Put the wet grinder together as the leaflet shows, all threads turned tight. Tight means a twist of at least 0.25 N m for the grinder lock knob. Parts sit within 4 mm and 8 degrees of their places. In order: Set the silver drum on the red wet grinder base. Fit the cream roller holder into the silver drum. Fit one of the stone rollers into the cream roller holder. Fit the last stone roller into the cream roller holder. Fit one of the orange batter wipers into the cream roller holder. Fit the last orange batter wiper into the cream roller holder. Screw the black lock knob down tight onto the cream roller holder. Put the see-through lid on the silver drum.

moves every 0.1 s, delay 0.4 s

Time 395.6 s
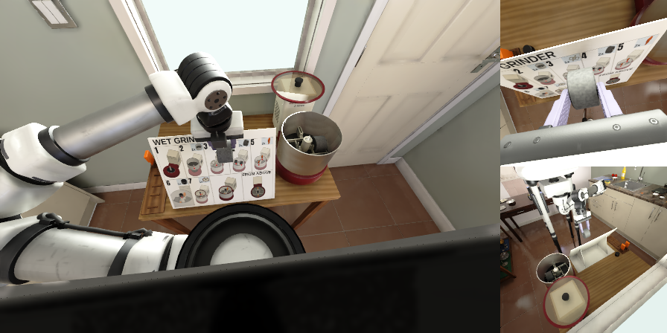C558 R484595328497597526599500512044e411553258 E494558

R552492514500501500500e537500565
R552494515e541495556
R551497517e544502553
R548502523e543505547
R544507528e541502537
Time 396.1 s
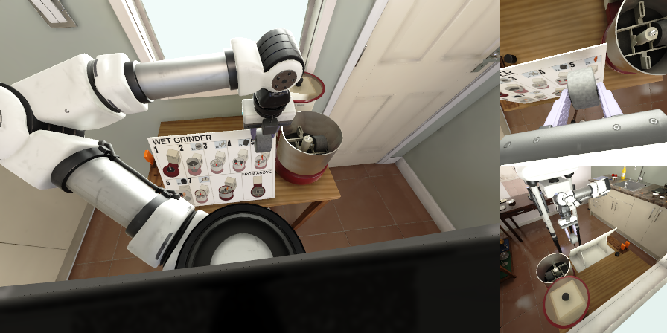C558 R512591334497597526599500512044e425542291 E494558

R537514532
R530522533
R519530530
R508535523
R500536514
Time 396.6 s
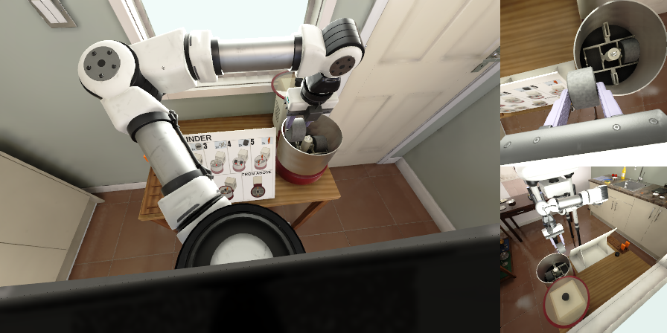C558 R538593346497597526599500511044e448542318 E494558

R496534507
R496528503
R497520502
R498510501
hold
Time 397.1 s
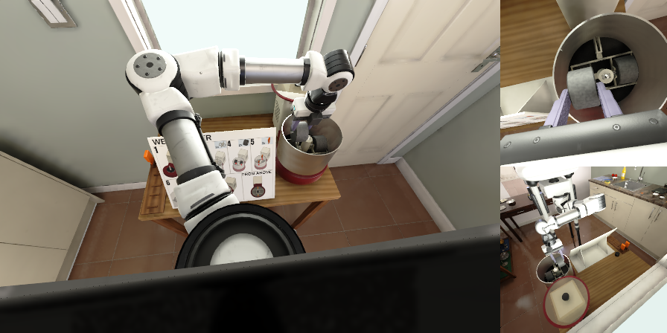C558 R545610358497597526599500511044e457549327 E494558

hold
hold
hold
R499506500500499500500
R499514500500498500500
R499520499
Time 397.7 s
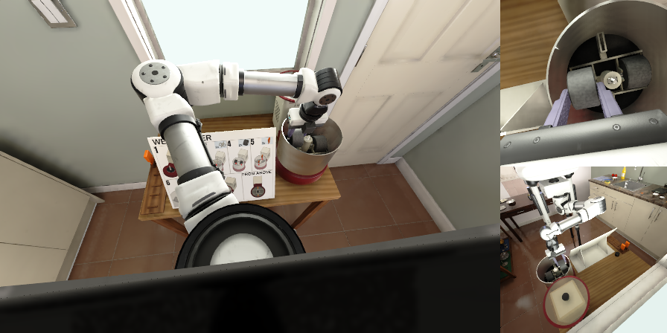C558 R544618359497597526599500511044e456554328 E494558

R500520499
R501516499
R500511500
R500509500
R500508499
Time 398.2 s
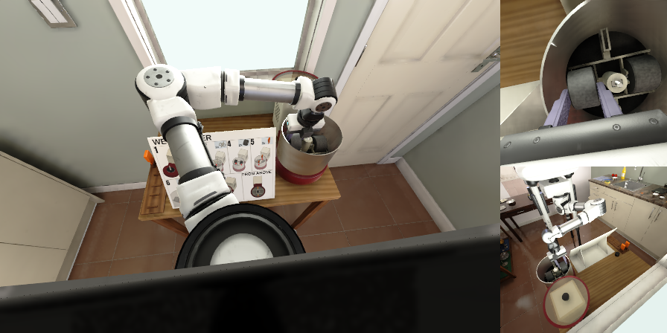C558 R543625359496597526599500513044e456556329 E494558

R500504499
hold
hold
R500500500499500500510
R500500500500500500508
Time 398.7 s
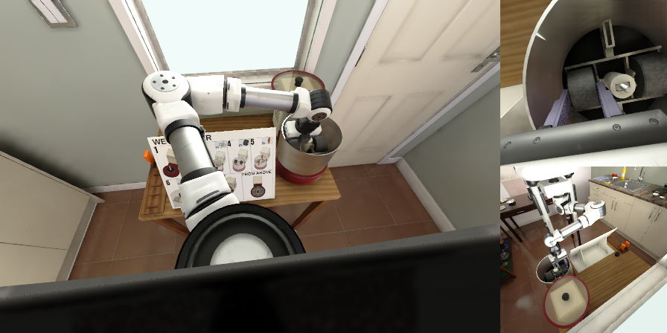C558 R543631359496597526599500513044e457560330 E494558

R500500500500500500500
hold
R500495500
R500485500
R500472500
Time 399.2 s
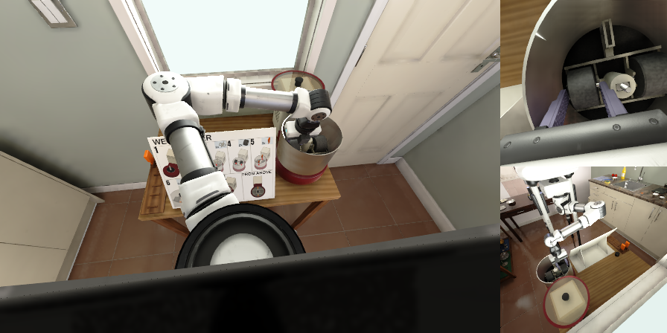C558 R543631359497597526599500513054e457560330 E494558

R500462500
R495460504e495485493
R487464512
R473472518501500500500
R460482521502500500500
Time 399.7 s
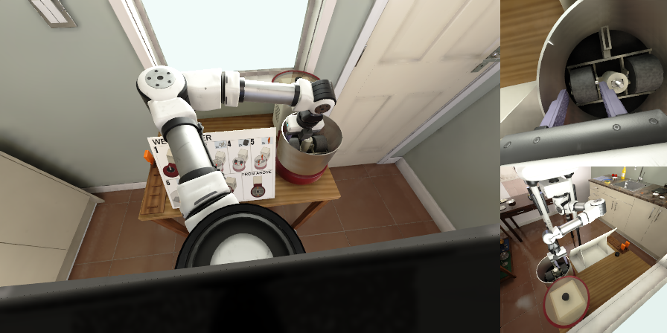C558 R543623359497597526599500513052e456557329 E494558

R451491519503500501497
R446497514505500501500
R445501509506500501500
R444503506505500500496
R444505505505500501497
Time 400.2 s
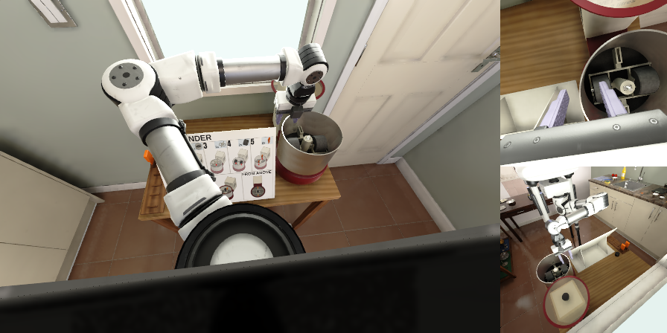C558 R530608367497596527599500513052e448551322 E494558

R445505505506500501500
R445505504506500501500
R444505504505500501500
R444506504505500501497
R445506504505500500500
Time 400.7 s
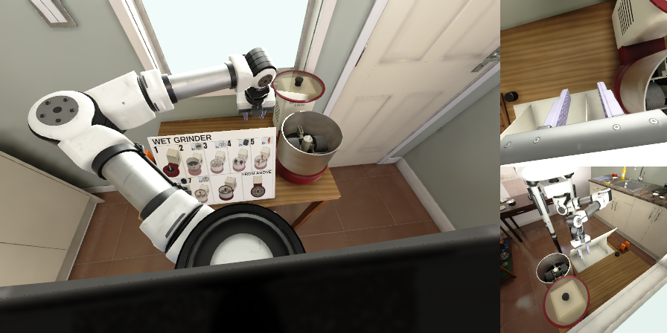C558 R500609371495593536599500512046e428553303 E494558

R445506504506500500500
R444506505506500501500
R445506505506499501497
R445506505505499501500
R445507504505500501500
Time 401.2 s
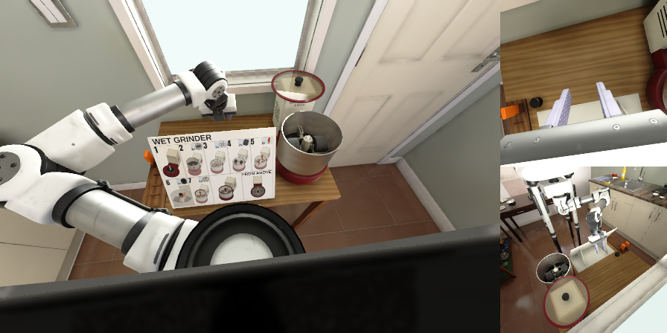C558 R471612373495589545599499512043e414560281 E494558

R444506505506500501500
R444507505506500501496
R444508505506500501500
R445509504506500501500
R445510501505500501500
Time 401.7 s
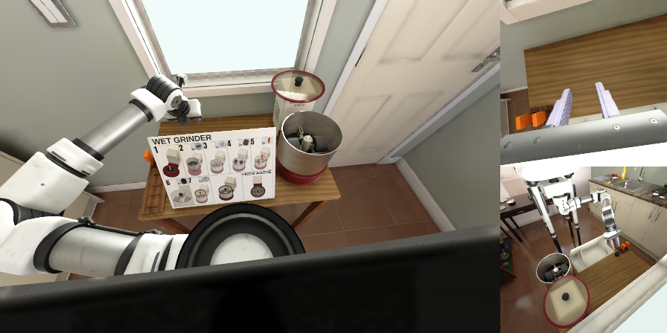C558 R441615376494584554599500512040e409568262 E494558

R447513496504500501500
R450518490503499500500
R457522483502499500500
R467523477
R476522473
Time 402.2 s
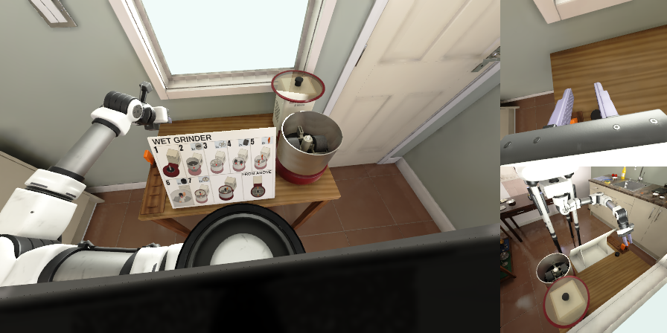C558 R411620377493578562599500512036e408577251 E494558

R482520472
R487518475
R491516481
R494511488
R497505494500500500500
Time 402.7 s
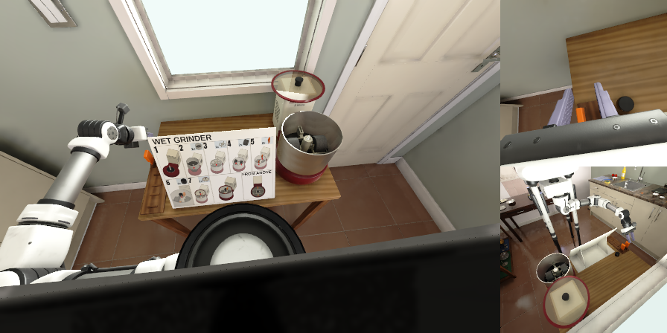C558 R392632366492577563599500512036e409586240 E494558

hold
hold
hold
R500509499
R499518497
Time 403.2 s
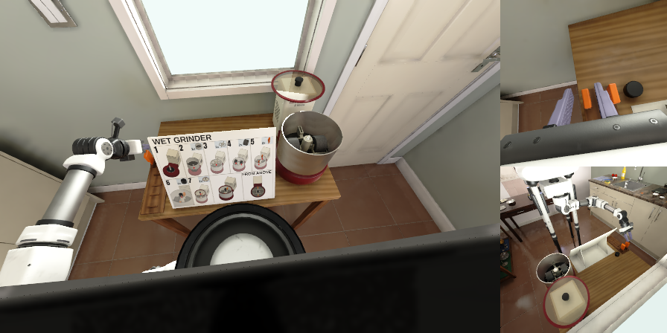C558 R389637358492577564599500512036e411590232 E494558

R499523497
R499523498500501500500
R500520500
R500514500
R500508500
hold
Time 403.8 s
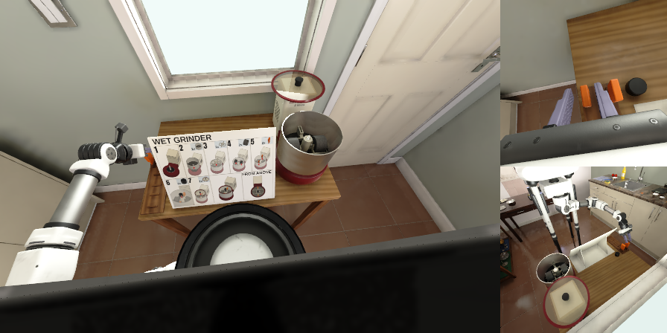C558 R388643358492577563599500512036e412593232 E494558

hold
R500499500500500500464
hold
hold
hold
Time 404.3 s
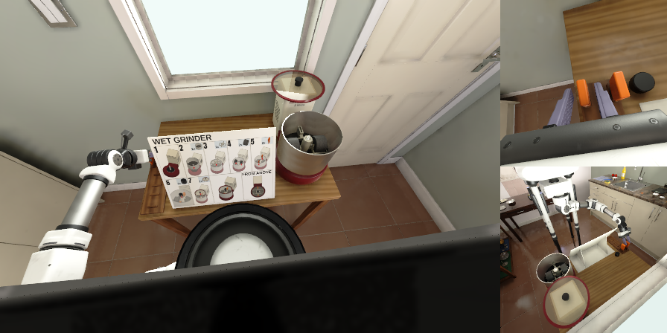C558 R388650358493577564599500511036e413596232 E494558

hold
hold
hold
hold
R501499500
R501493500
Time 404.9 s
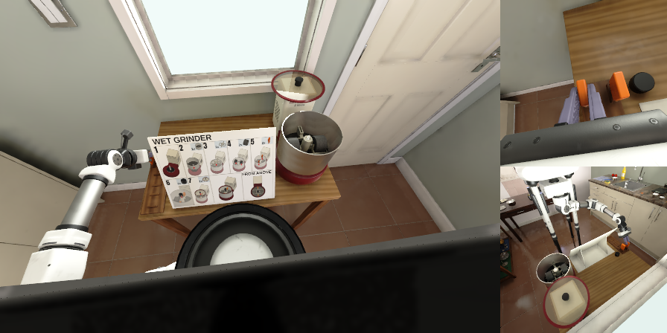C558 R388650357493577564599500511014e413596232 E494558

R500485500
R500475500
R500469500
R500466500
R500468500
R500475500
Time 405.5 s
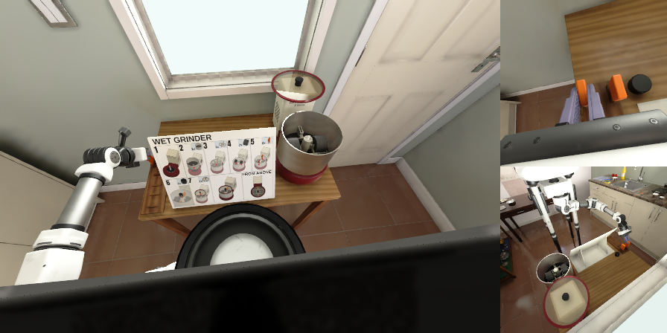C558 R388646357493577564599500511013e412595232 E494558

R500483500
R500492500
R500497500
hold
hold
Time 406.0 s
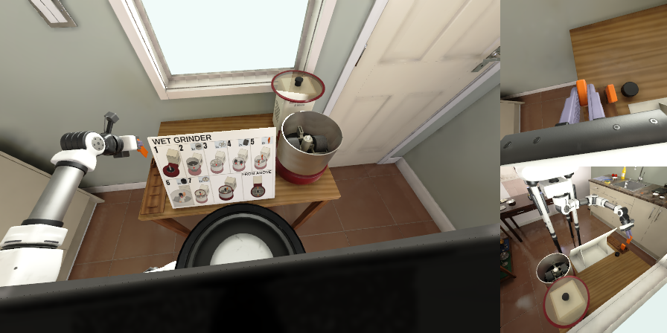C558 R388630358493577564599500512013e411586231 E494558

R504492506
R508483513
R516474521
R524469525
R534468524
R541472519
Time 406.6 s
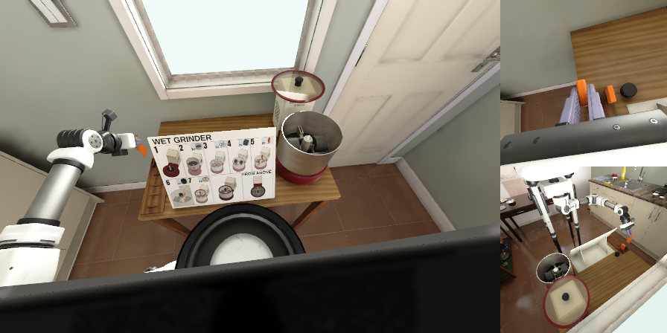C558 R389628358493577564599499512013e411585232 E494558

R548477513
R551482508
R554487504
R554489503
R554490501
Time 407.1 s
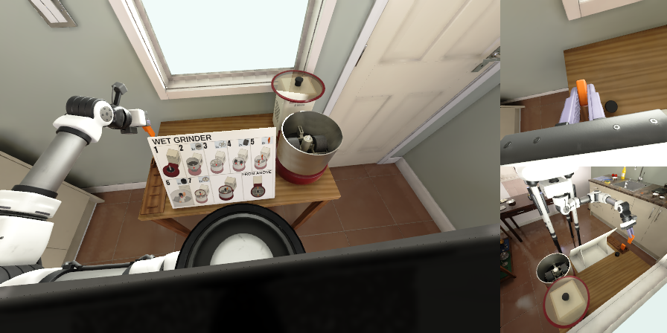C558 R403612370493577564599500512013e409574242 E494558

R555491501
R555491500
R555491500
R555492500
R555492500499500500500
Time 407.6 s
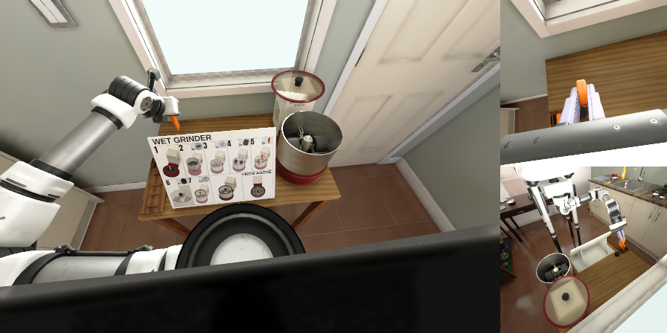C558 R432605372492576564599500512013e409566248 E494558

R554492500
R555492500
R555492500
R555491500
R554491500
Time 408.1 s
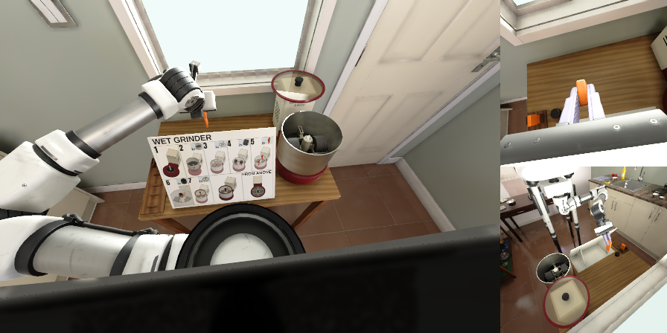C558 R461600373492577564599500512013e410559263 E494558

R554492500
R554493501
R555493501
R555493501e537494547
R555494501e541505549
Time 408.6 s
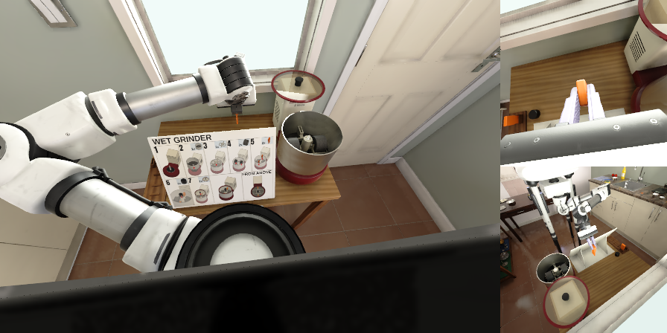C558 R491595373492577564599500512013e419551286 E494558

R555498502500500500500e544503545
R554503504
R551511507
R547521510
R537528512
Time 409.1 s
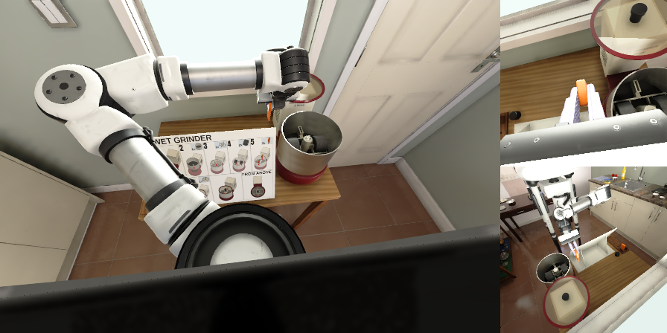C558 R520592373492577564599500512013e437547311 E494558

R528530512
R521530511
R517529510
R513526509
R509520506
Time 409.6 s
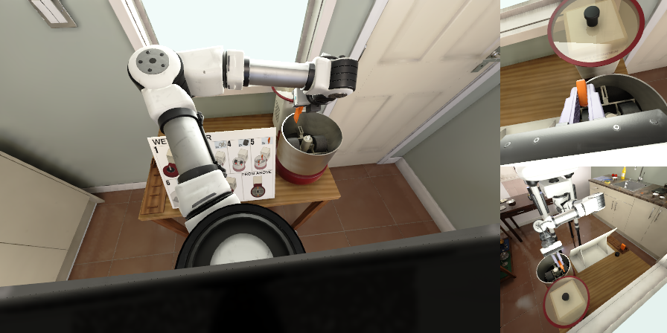C558 R546600377492577564599500512013e460548329 E494558

R505511503
hold
hold
hold
R500500500
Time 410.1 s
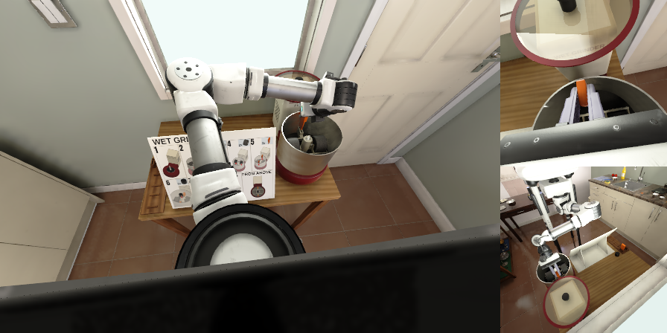C558 R554614382492577564599500512013e469556334 E494558

R501502499
R501504499
R501505499
R500505500
R500505500
R500505500
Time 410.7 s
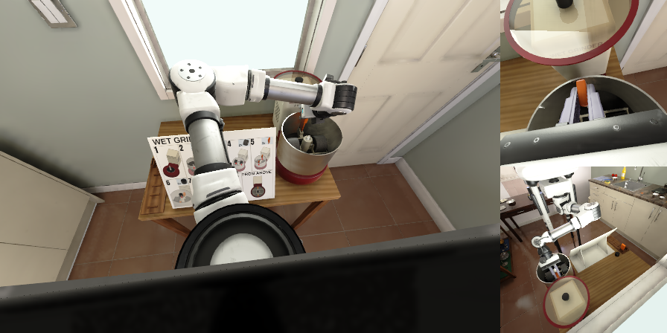C558 R555616382493577564599500512013e470557335 E494558

R500505500
R500504500
hold
hold
hold
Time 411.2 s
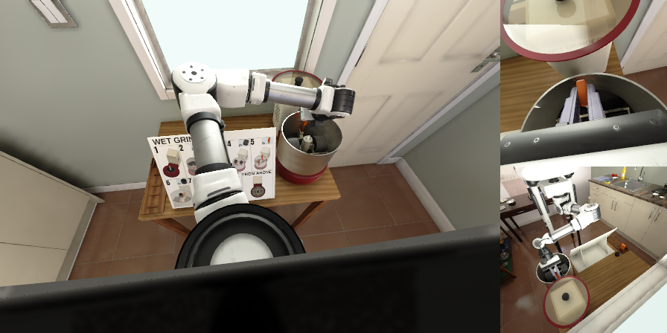C558 R555618382493577564599500512013e470558335 E494558

R499508500
R499516500
R500519500
R501517500
R501513500
R500509500
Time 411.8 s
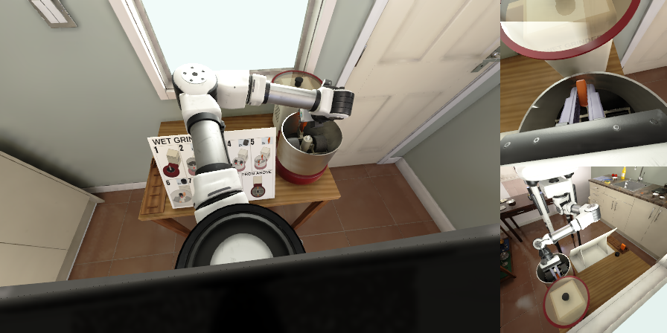C558 R555620382492577564599500512013e471559336 E494558

R500505500
hold
hold
R500500500
hold
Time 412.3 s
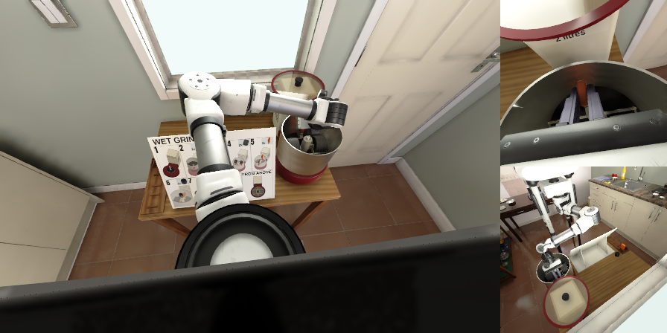C558 R555628382493577564599500512013e471564337 E494558

hold
hold
R500500500500500500512
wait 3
R500497500
R500487500
R500476500
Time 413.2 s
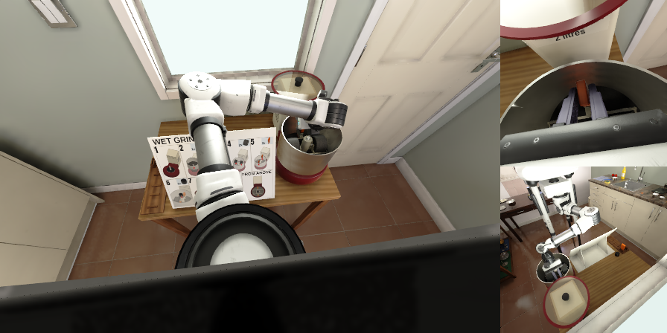C558 R555628382493577564599500512025e471564337 E494558

R500467500
R496463499
R485465496
R472472494499500500500
R458481494497500500500
